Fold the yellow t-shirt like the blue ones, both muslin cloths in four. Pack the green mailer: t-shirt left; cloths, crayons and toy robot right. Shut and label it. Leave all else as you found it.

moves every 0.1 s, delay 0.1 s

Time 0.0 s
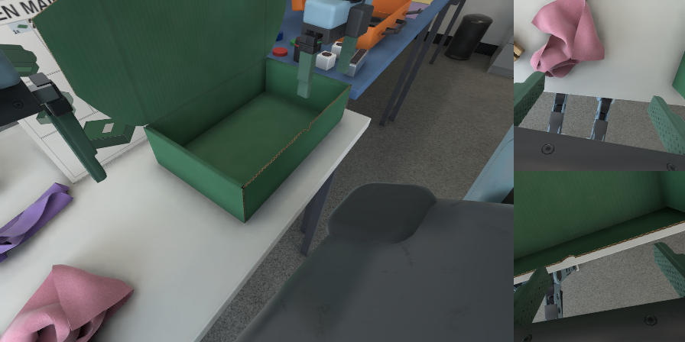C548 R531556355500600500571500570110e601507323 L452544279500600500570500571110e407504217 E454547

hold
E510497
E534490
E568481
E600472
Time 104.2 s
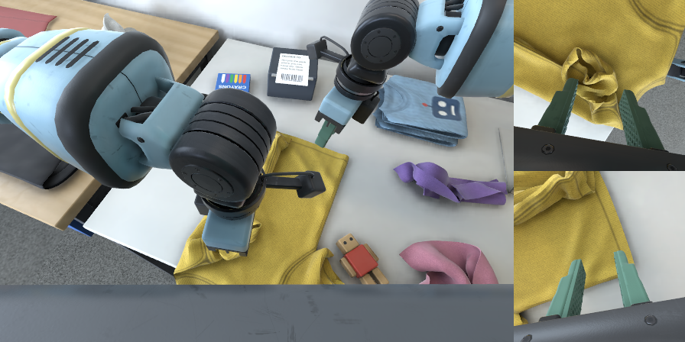C559 R535597329491599505562502578032e606531288 L495596281500600501486501401046e419537300 E500558

R504501500498514498500e499495500 L511498493499486500500
R504502500498514498500e498498501 L511499493500486500500
R504503500498514498500e500499500 L512500494500485500500
R505503499498514498500e500499500 L512500494500485500496
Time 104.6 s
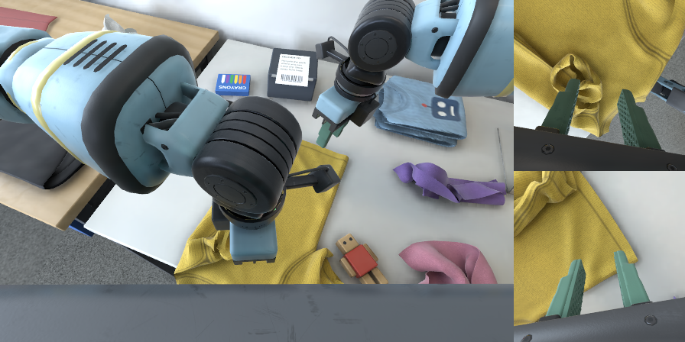C559 R536599329495600503578502563032e605531289 L500596278500600500508500400042e425537301 E500558

R505501500499514498500 L512499494500485500500
R505503500498514498497 L512499493500486500500
R505503500498513498497 L512500493500486500500
R505503499498513498500 L513500494500485500497
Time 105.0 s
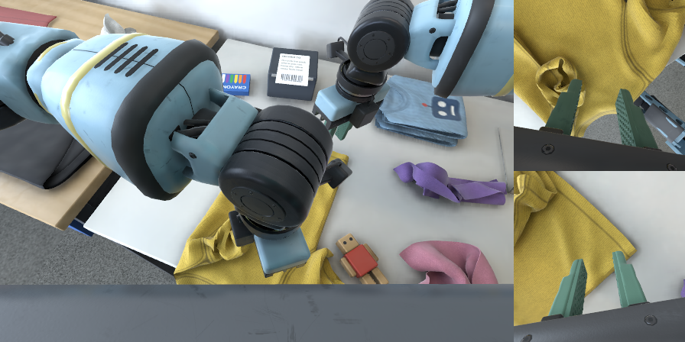C559 R539599329499600501590501543029e605531289 L506595274500600500532500405038e433537302 E500558

R504503499499513499500 L513500494500485500500
R504503499499513500500 L513500494500485500500e513498501
R504503500500512501500 L513501494500485500500e515498500
R504503500500511502500 L513502494500486500500e514500500
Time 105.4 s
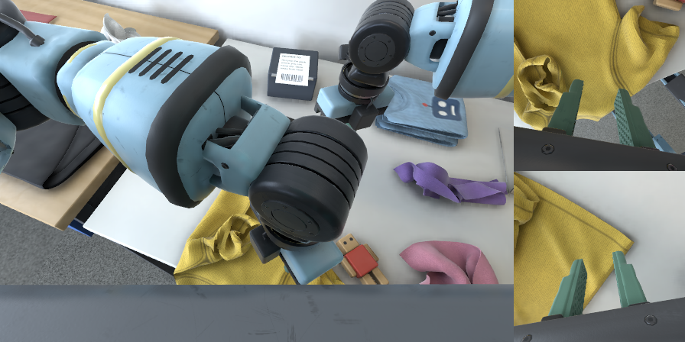C559 R540600329499600500596501527029e605531289 L511595272499600500551500414035e438537302 E500558

R504503500500511502500 L514503493500486499500e515502499
R505504500500512501500 L514504493500485499497e514502499
R505504500500512501500 L514504494500485500500
R504504499500512502500 L514505494499486500500
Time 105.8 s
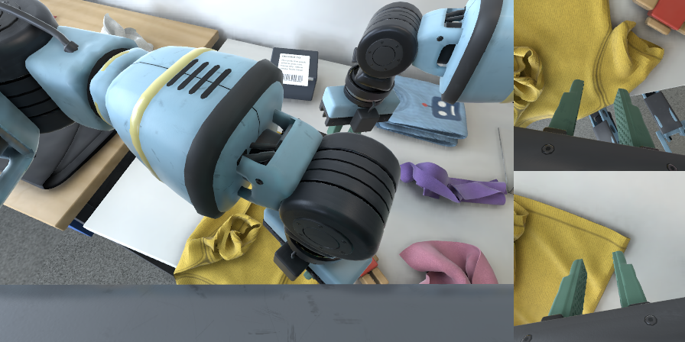C559 R542602329497600500600503509029e608532287 L516597269500600500569500427032e445537301 E500558

R504504499500511502500 L514505494500486500500
R505505500500511502500e506500496 L514506494500485500500
R505505500500512502500 L515507493500485500500
R505504500500512502500 L515507493500486500500
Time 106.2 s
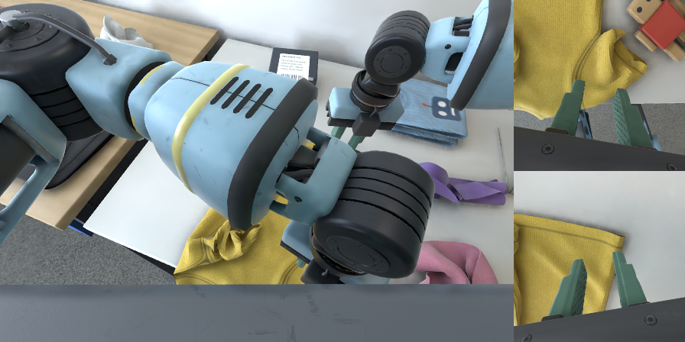C559 R545604329495600501600506492029e610533286 L523599266500600500583500445032e452539300 E500558

R505505499499511501500 L515507494500486500500
R505505499499511501500 L515508494500485500500
R505505500500512502500 L515508494500485499500
R505505500500511502500 L515508494500486499500
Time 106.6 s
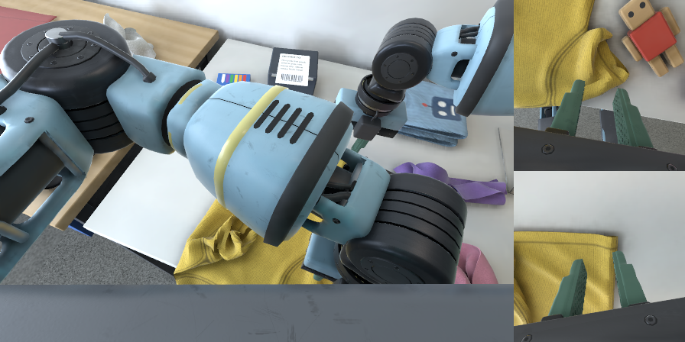C559 R547606328493600502596508474029e612534284 L529603263499600500593501464032e460542299 E500558

R505505499500510501500 L513508494500488500500
R504504499500508501500 L511507495500490500500
R503503500500506501500 L509505497500492500500
R502502500500505501500 L507504498500494500500e507507497
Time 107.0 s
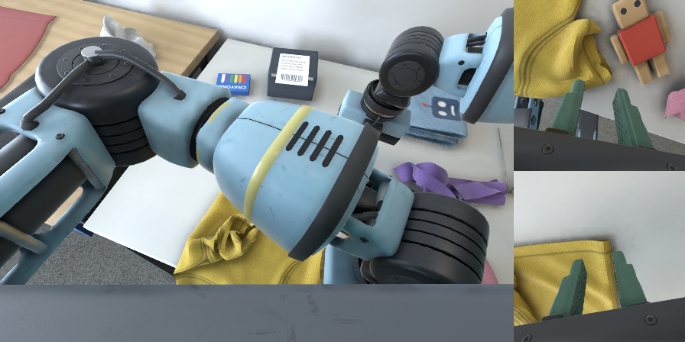C559 R549608328491600503591510460029e615536282 L535606261500600500598500483032e466545296 E500558

L504502499500496500500e504507498
hold
R500500500
hold
hold
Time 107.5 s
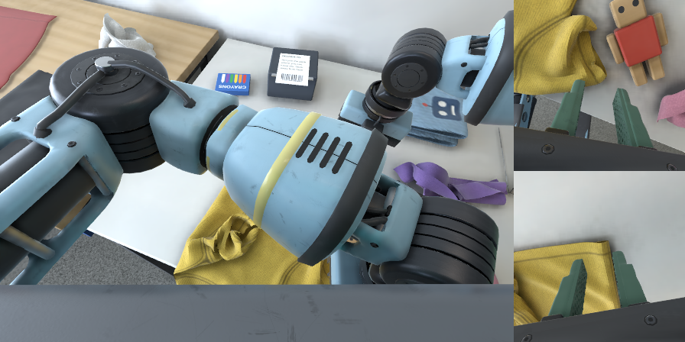C559 R549608328490599503590510458029e615536282 L536606261500600500599500486032e467546296 E500558

hold
hold
R501500500
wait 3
R499501500 L499503499
R499503501e499498501 L498507498
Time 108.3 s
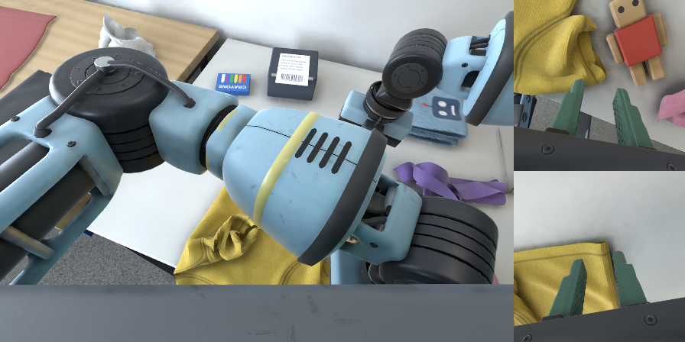C559 R549609328490599503590510458029e616536282 L536606261500600500599500486032e467546296 E500558

R499506501500501500500e499499501 L497511498
R499508501 L497513498
R499510501 L497514499
R500512501 L499513499
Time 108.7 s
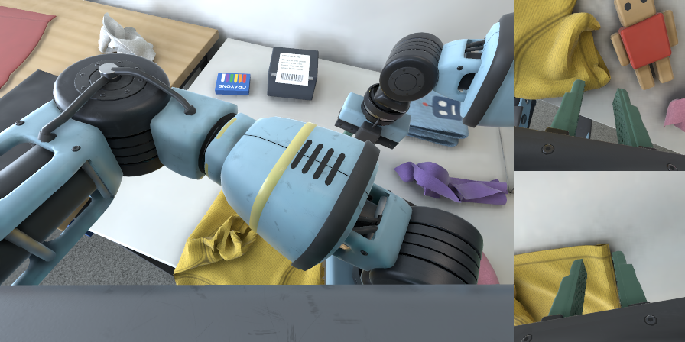C559 R549611328490599504590510457029e615537282 L535611260500600500599500486032e466549296 E500558

R500510500 L500511500
R500508500 L500508500
R500505500 L500504500
hold
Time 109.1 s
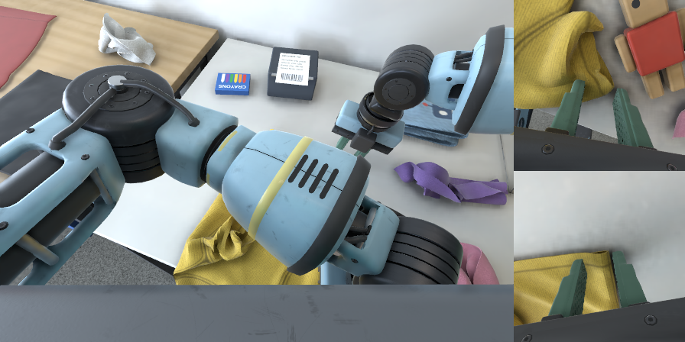C559 R549615328490599503590510457029e614538283 L535615260500600500599500486032e466551295 E500558

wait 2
R500501500 L500501500
R500502500 L500502500
R500502500 L500502500
R500502500 L500502500
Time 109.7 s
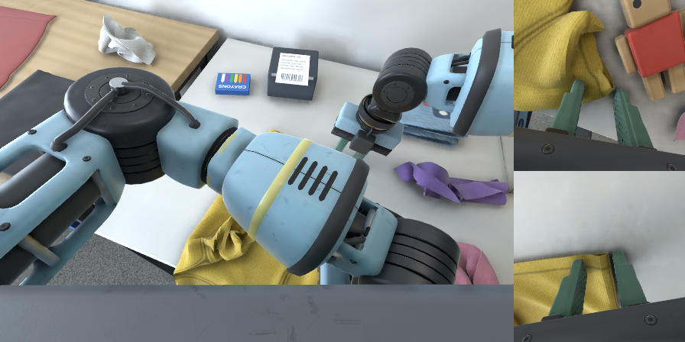C559 R549616329490599504590510457029e614539283 L535616260500600500599500486032e466551295 E500558

R500502500 L500502500
R500503500 L500502500
L500502500
R500503500500500500495 L500502500500500500495
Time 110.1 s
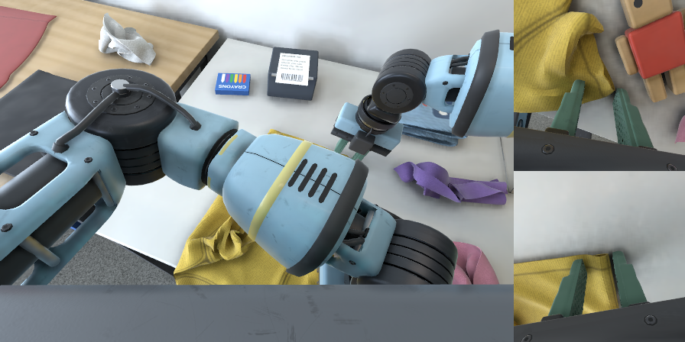C559 R549616329491599504590510457029e614539283 L535617260500600500599500486032e467552295 E500558

R499502500 L499502501
R496502502500500501495 L498502501500500500490
R496501502 L497502501
R497501502500500501494 L497502501500500499495
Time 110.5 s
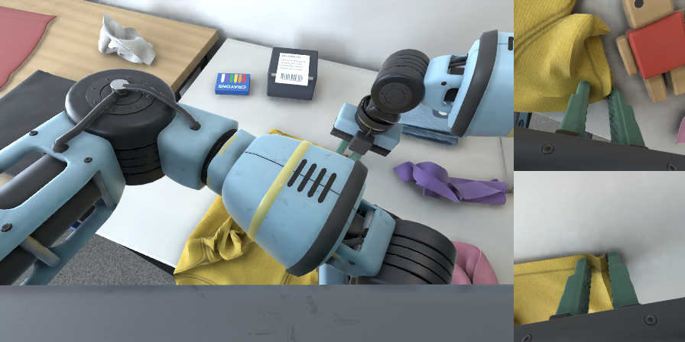C559 R549616329491600503590509457021e614539283 L534617260500600500599500486021e466552295 E500558

R497501501 L497501501
R497501501501500500495 L497501501500500500495
L497502500
R498501501500500500497 L497502500500500500497
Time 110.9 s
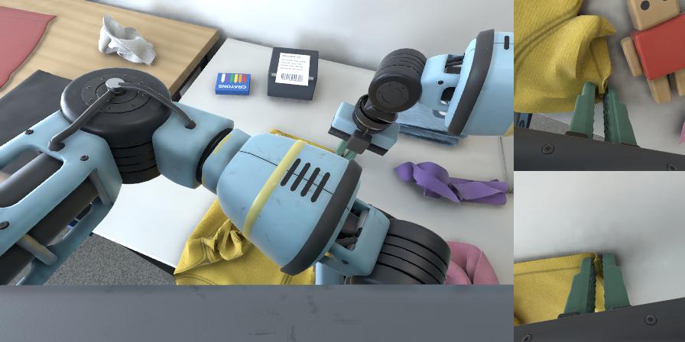C559 R547616329491599504590510457010e613539284 L533617260500600500599500486011e465552296 E500558

R498502501
R498502501499500500495 L498502501500500500495
R498502501 L497501501
R498502501500500500500 L497502501
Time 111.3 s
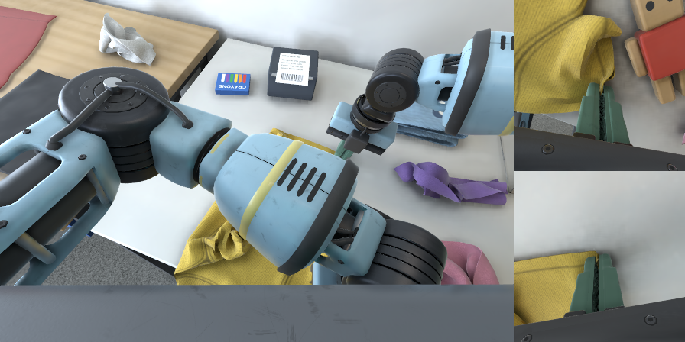C559 R547616330491599504590510457002e612539284 L533617260500600500599500486002e464552296 E500558

hold
hold
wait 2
R500500500 L499498501500501500500
R500499500499500499500 L498494501500502499500
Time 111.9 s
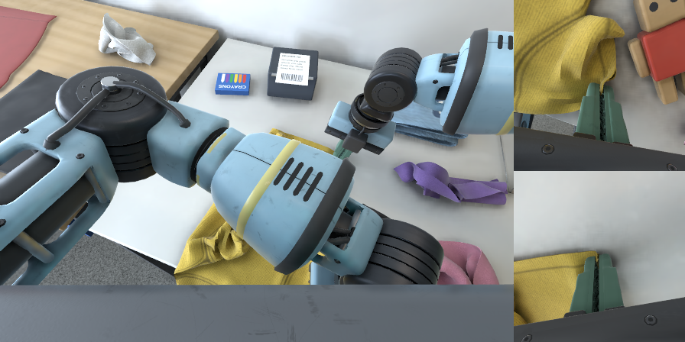C559 R546616330490599504590510457002e612539285 L532616260500600500599500486002e464552296 E500558

R500497501499500498500 L498490501499502498500
R499495501499500497500 L497488501499503498500
R499493501499500496500 L497485502500504497500
R499492501499500496500 L496484502500504497500
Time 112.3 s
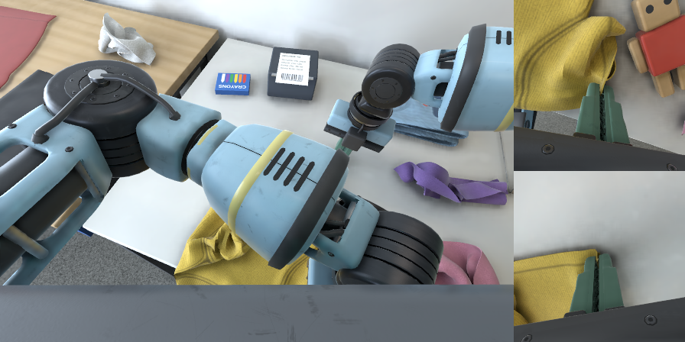C559 R546615330494600503590507457002e610538286 L531612261503600500598497481002e461549298 E500558

R498493501498500496500 L493483503500504497500
R497493501498500497500 L492484504500504497500
R497493502499500497500 L490485505499504497500
R497493502499500496500 L489485506499504498500
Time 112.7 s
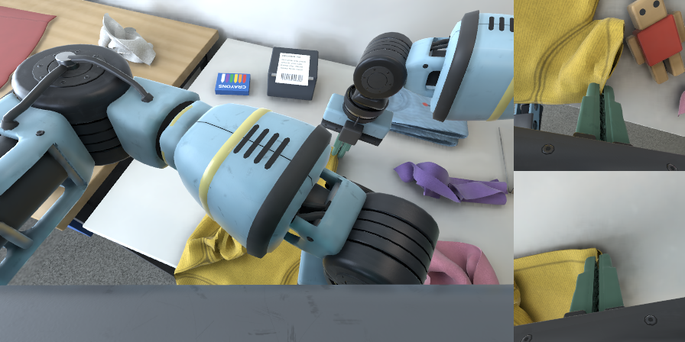C559 R545612330498600501590502457002e608536287 L528606262507600499597493476002e456547299 E500558

R496494502499500496500 L489486506500503498500
R495495502499500496500 L488488506500503497500
R496495502499500497500 L487489506500504497500e479492503
R495495502498500497500 L486489507500504497500
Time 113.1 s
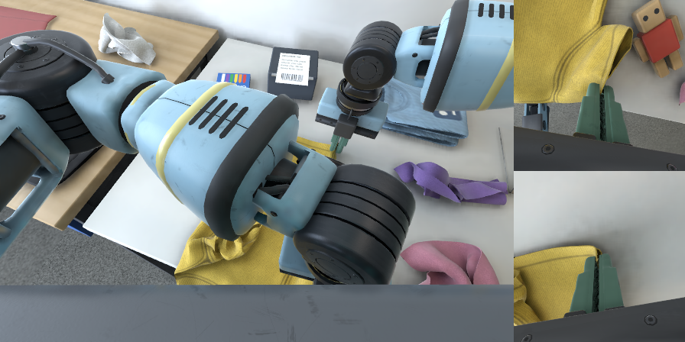C559 R543609331504600499590496457002e604535290 L523600264511599498595489471002e448544301 E500558

R496496503498500497500 L486490507500504498500
R495497503499500497500 L485492507499504498500
R495496503499500496500 L485492507499503497500
R495497503499500496500 L485493507500503497500
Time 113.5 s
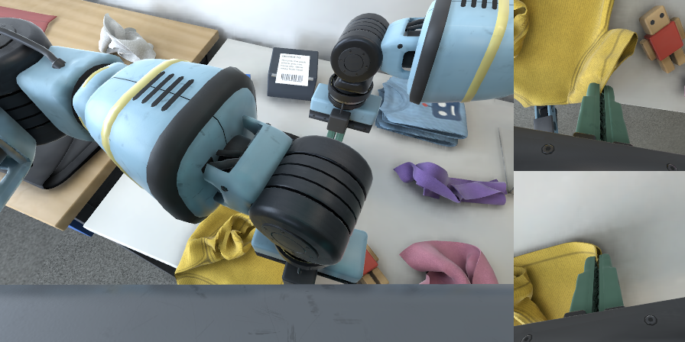C559 R541608332508600497590491457002e599534292 L517595268515599497593485466002e439542302 E500558

R495498503499500497500 L484495507500504498500
R495498503499500497500 L484496508500504498500
R495499502499500497500 L484498508500504497500
R494500502499500497500 L483499508499504497500
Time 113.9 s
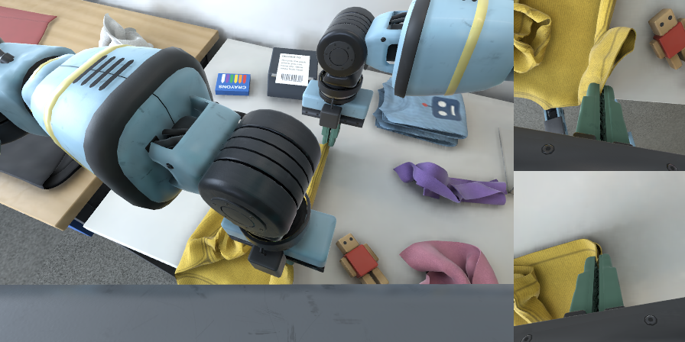C559 R539606334513599495589486457002e594533294 L510593271518598496590481461002e428542301 E500558

R494500503499500496500 L483500508499503498500
R495500503499500496500 L484500509500503498500
R495501503499499496500 L484501508500504497500
R495501503498499497500 L484503508500504497500
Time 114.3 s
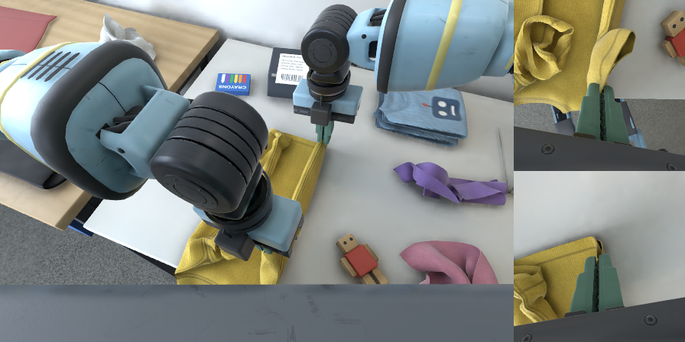C559 R536606335519598493588480458002e588533297 L502593275523597494587477456002e414544298 E500558

R495502503498500496500 L484505508500504497500
R495503503499500496500 L484507507500504497500
R495504502499500496500 L485509507500504497500
R496504502499500496500 L486511506499504497500
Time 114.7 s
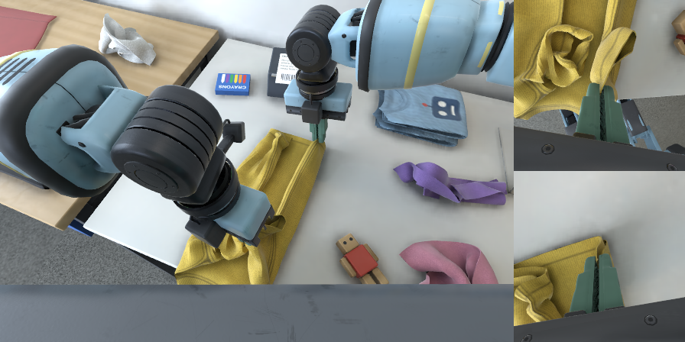C559 R534607336523597491588475459002e583534298 L496595278526596492583473451002e405547295 E500558

R496506502499500496500 L488512506499505497500
R496507502498500496500 L489514506500505497500e482506490
R497507501498500496500e485503503 L491515505500504496500
R498506501499500496500e487501502 L493515503500504496500
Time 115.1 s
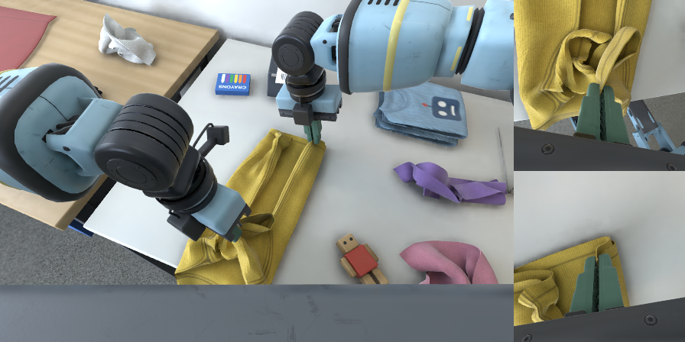C559 R532610337529595488586468459002e576536300 L490601281531595489578469445002e395551290 E500558

R498505501499500497500 L495514501500504497500
R499506501499500497500 L497513501500503498500
R500506500 L498511501500502498500
R500504500499500498500 L500508501500502498500
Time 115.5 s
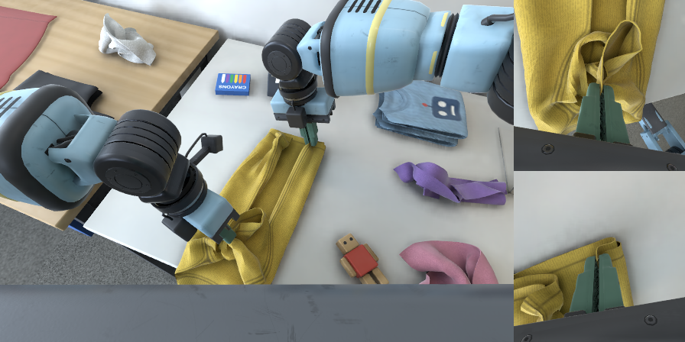C559 R531612337533593487584464460002e572537300 L488606282534593487574465442002e392554287 E500558

L500505500
L500502500500501500500
hold
hold
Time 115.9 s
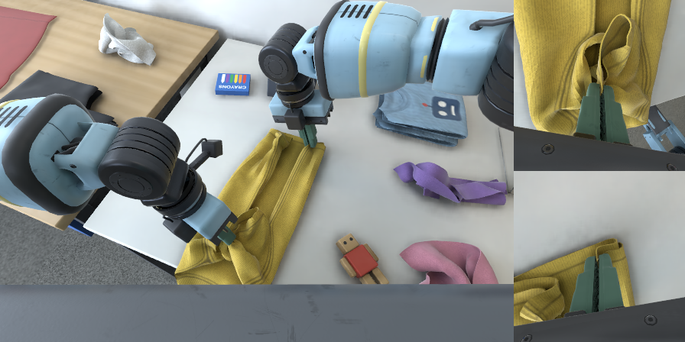C559 R531613337535593486584463460002e571538300 L488609282535593487572464440002e391556287 E500558

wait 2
R499500501500500499500 L498500501500500499500
R497500502500500498500 L497500502499500498500
R495500502499500498500 L495500502499500497500
R494500502499500497500 L493501503499500496500
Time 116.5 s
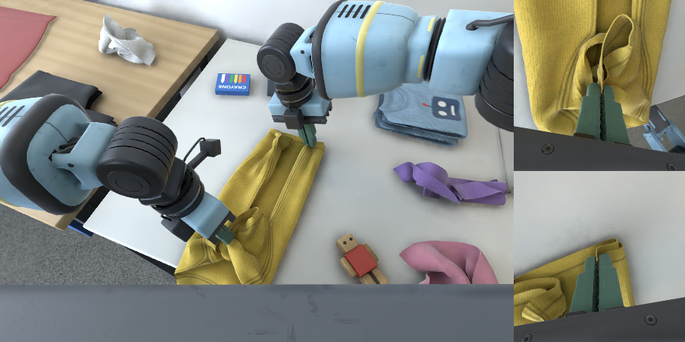C559 R531613338536592486583462460002e570538300 L488609283536592486572463441002e390556286 E500558

R494500503499500496500 L492501503499500495500
R494500503500500496500 L491501504498500495500
R494500503500499497500 L491501504498500496500
R494500503499499497500 L493501503499500496500
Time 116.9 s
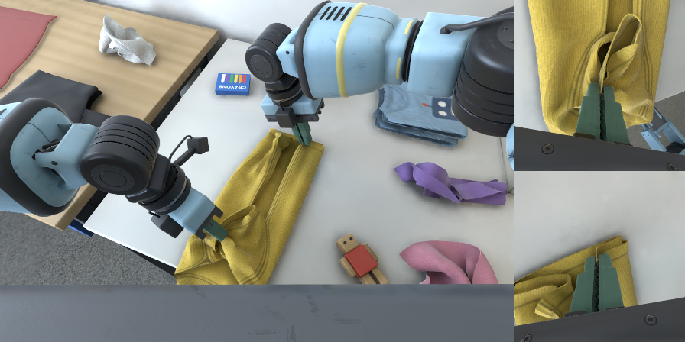C559 R528613339541590485581457460002e562540301 L484609284543589484569456442002e383557280 E500558

R496500503499500497500 L495501502499500497500
R496501502 L496501502499500497500
R498500501500500499500 L498500501
hold
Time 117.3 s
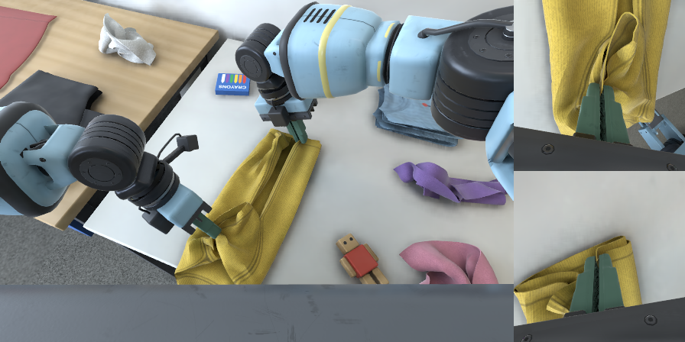C559 R526613340544589484580454461002e558541301 L482609285547587483567453442002e380557277 E500558

hold
hold
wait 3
R500500500499500500510 L499501500500500500510
R499500500499500500512 L498501500499500500512
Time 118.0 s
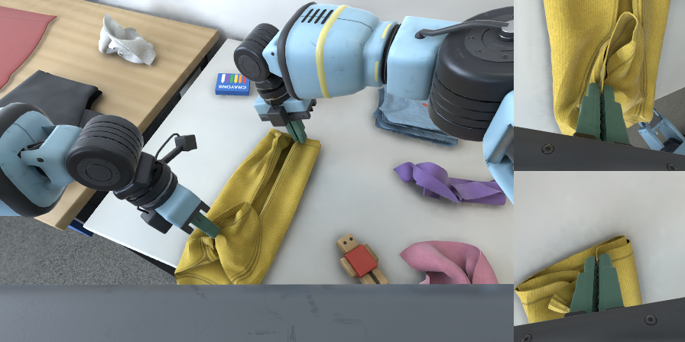C559 R526613340544588484580453462008e558541301 L482609285547587483567453442005e380557277 E500558

R498499500 L497500501
R497498501 L496498502
R495497503 L494498503
R492496504 L491499504
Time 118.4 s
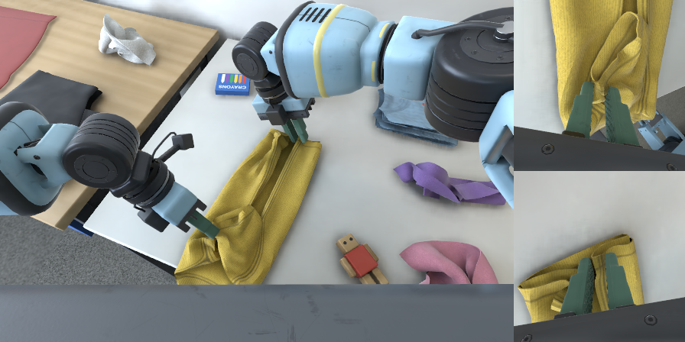C559 R525612340544588484580453462014e557541301 L480609286547586482567452443014e379557276 E500558

R491494504501500501500 L488499506
R492491504502500504506 L485497507500500501506
R494487503502500506500 L482494508501500503500
R496484501503500508508 L480491509502500506507
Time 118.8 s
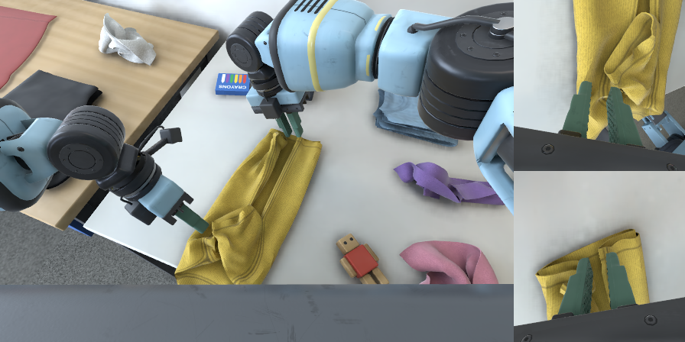C559 R522609342540590485581457461020e555540300 L474608289546587482567453443020e376556274 E500558

R500479498504500511500e528480502 L478486510504500510500
R506475494504501513505e541476499 L475480511505500514505
R513473487504501514500 L472475513505500515500e500475504
R519473481505500515505 L471473514505500515505e500475503
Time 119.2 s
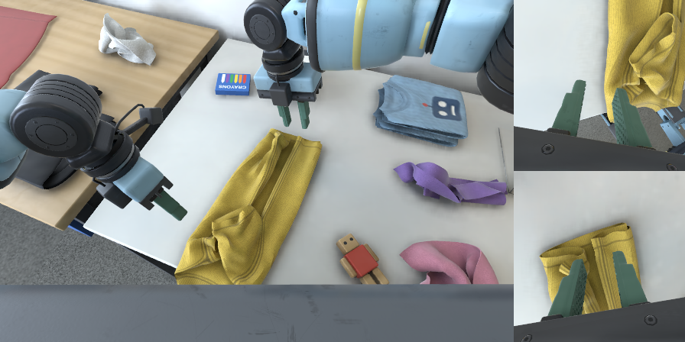C559 R523599340525596491587473458030e567532300 L464601293531594488573468440030e374549273 E500558

R523476478505500514500 L474476512505500514500e500479502
R524482477504500513500 L479482510504500512500
R515490485502500508500 L488491506502500507500
R505497495 L496497502
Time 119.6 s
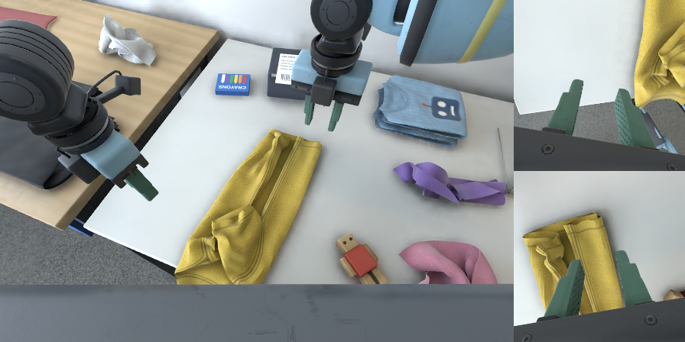C558 R532590331505600499590495457035e596525293 L453591299513599495578487439035e373540274 E500558

R499500500499500500500
hold
hold
R502501499500498501500 L503500504500502500500
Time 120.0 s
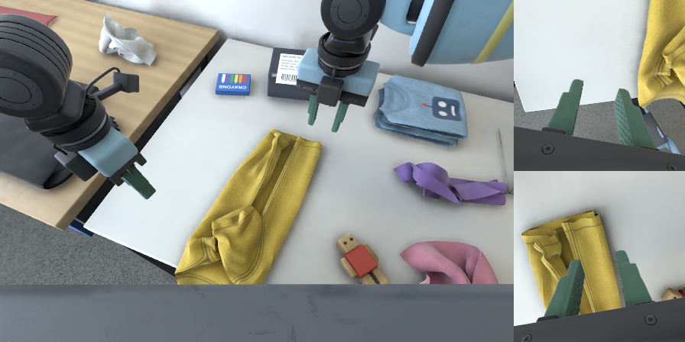C559 R532590331505600498590495457035e596525293 L453591298513599495578487439035e374540274 E500558

R502501500500495501500 L505500509500505499500
R502501501500492502500 L508501513500507499500
R502501500501491503500 L510501517500508499500
R503502500501489504500 L513500520500510498500
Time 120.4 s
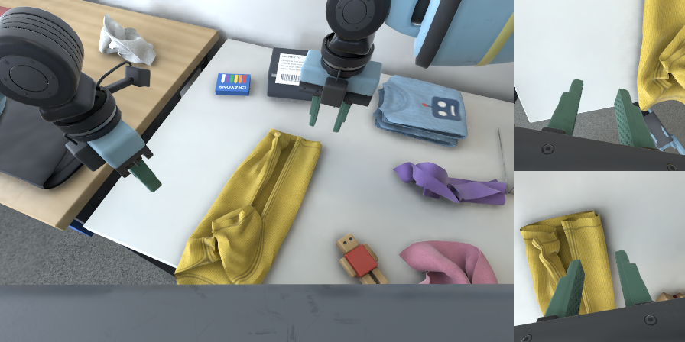C559 R533590331503600499594497465035e597526292 L456592303513599494573486433035e376540276 E500558

R504502500501487504500 L514500521500512497500
R503503500501486504500 L515501522500513497500
R502503500501487504500 L515501522500513498500
R502503501501487504500 L516500521500513498500
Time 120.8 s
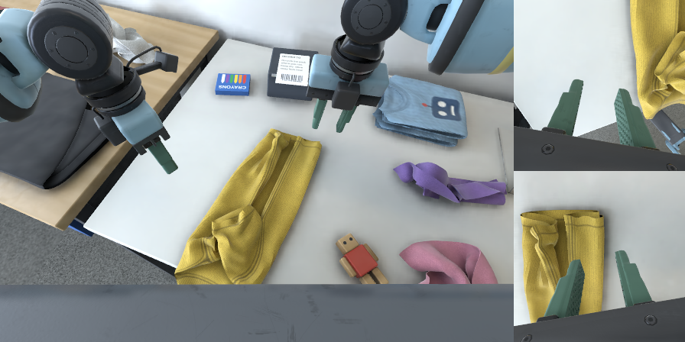C559 R534592331496600500599504486035e602529290 L463592313516598490556483419035e385542284 E500558

R503503501501486504500 L516501520500512497500e520499515
R502503501501486505500 L516501520500512497500
R501503500501486505500e506503497 L516501520501513498500
R502503501501486504500 L516501518501513498500
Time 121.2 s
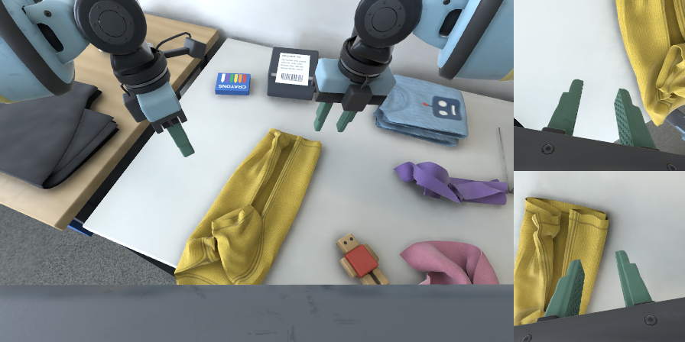C559 R535592331489599500599511508035e606530288 L470591322517598486539481410035e394542290 E500558

R501504501502487504500 L516501517500513498500
R500504501501487504500 L516501516500513497500
R501504501501486504500 L516502516500512497500
R500504502502486504500 L516502515500512497500
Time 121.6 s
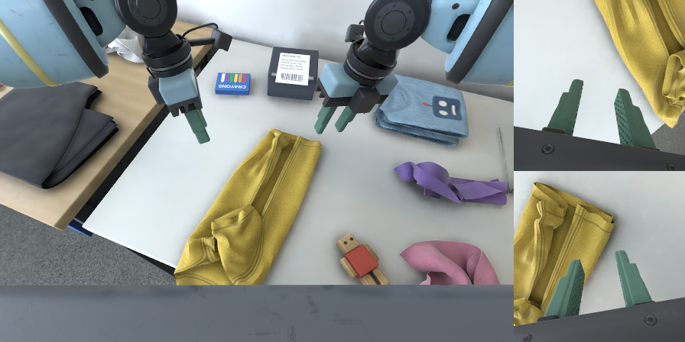C559 R536594332483599499594517528035e608533287 L478592329518597483520479404035e403543295 E500558

R500504502502487504500 L517502514500512497500
R500505502503487504500 L517503513500511497500
R500505502503487504500 L517504513500510497500
R499505502504486504500 L517505512500510497500
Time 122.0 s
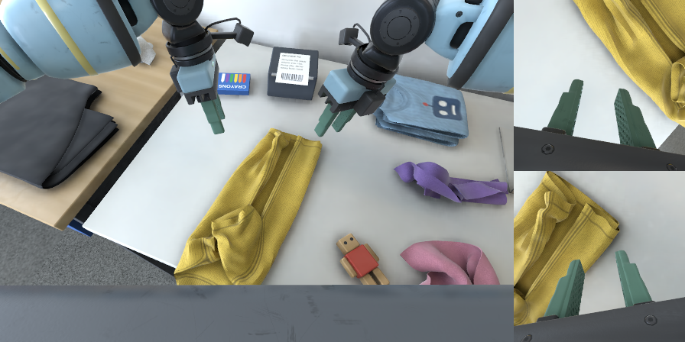C559 R536596332478598499587520545035e609535286 L484593334519596479504478403035e411544298 E500558

R499506503504486504500 L518506511500510496500
R499506503503487504500e501504499 L518507511500510496500
R498506503503487504500 L519508511500510497500
R498507502504487504500 L519509510501511497500
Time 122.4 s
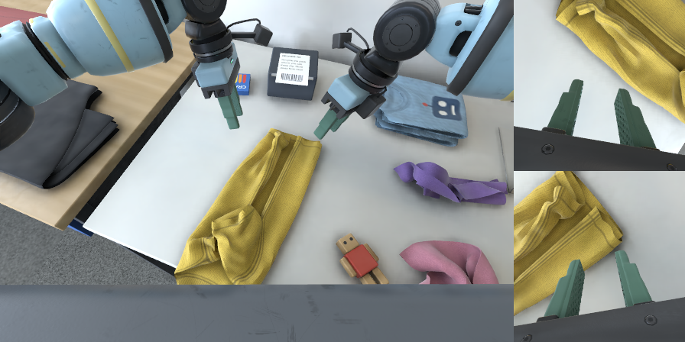C559 R535599334472596499574522563035e610539286 L492596339521595475488477403035e421547300 E500558

R498508503504487504500 L519511509500511496500
R498507504504487504500 L520510508500510496500
R497507503503486504500 L520510508500510497500
R497507503503487504500 L520510507500510497500
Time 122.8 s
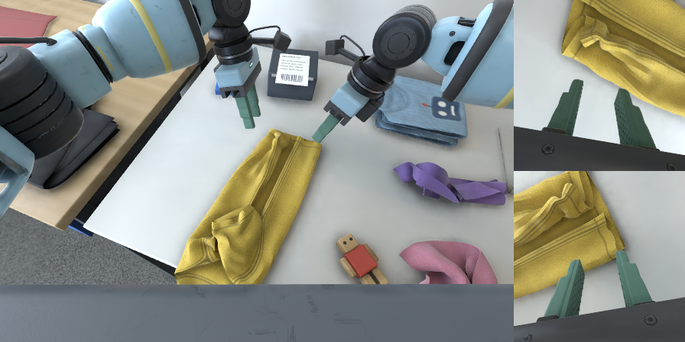C559 R534603335466594497556522580035e611543285 L502601343521593471469478407035e438549301 E500558

R498508503503487504500 L519511506500510497500
R497507503503489503500 L517510505500509497500
R497506503503491502500 L515509504501507497500
R498504502503492502500 L511507503501506498500
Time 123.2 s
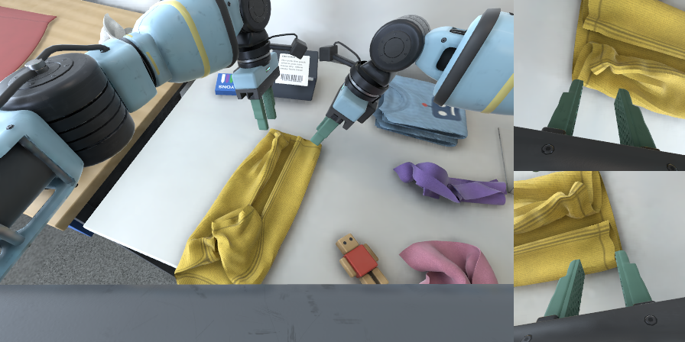C559 R533606337462593495541521589035e609546286 L509605345521592468456480413035e453550299 E500558

R499504502502494502500 L508505502500505499500
L505502501
hold
hold
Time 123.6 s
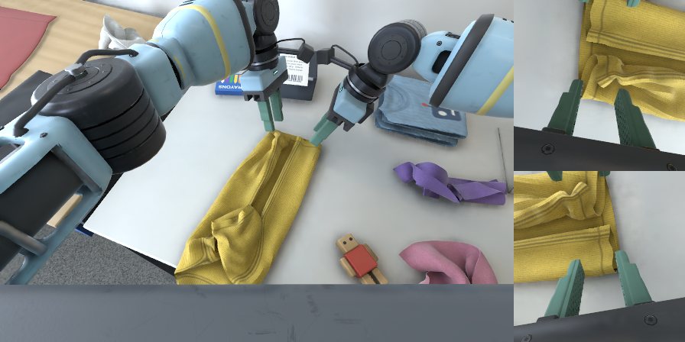C559 R533607337461592495535520591035e609548286 L511607345521592467452480415035e460550298 E500558

hold
hold
R500503500 L501502500
R500505501e499499501 L502505501
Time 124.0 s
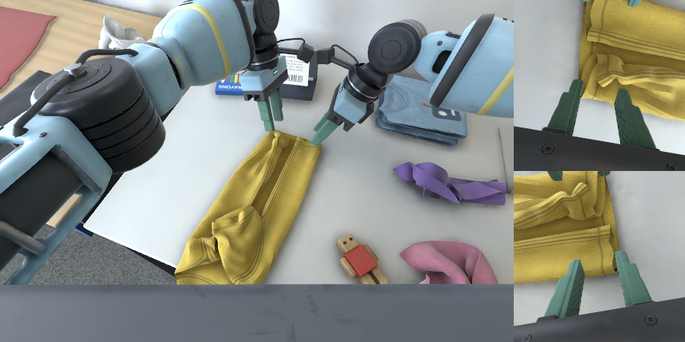C559 R533607337461592495536520591035e609548286 L511607345521592467452480415035e460550298 E500558

R499508502 L502509501
R499510502 L502510501
R499511502 L502508500
R500510502 L502506500
